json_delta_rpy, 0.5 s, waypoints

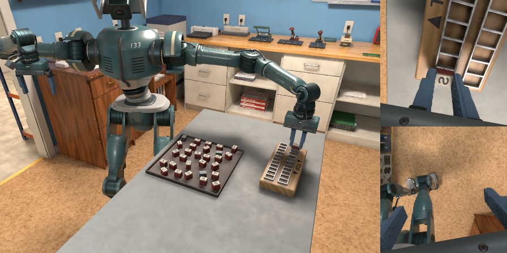R 271 -310 1076, 0 0 -100, 0 -100 0, 110. L 344 704 920, -2 1 -100, -40 -92 0, 23. Base. Camera 1225 388 1488, -86 -8 -50, -9 100 -1

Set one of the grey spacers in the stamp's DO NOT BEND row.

{"left": {"position": {"x": 0.1, "y": -0.1, "z": 0.9}, "grip": 0.34}, "base": {"forward": -0.1, "left": 0.0, "turn_left": 0.0}}
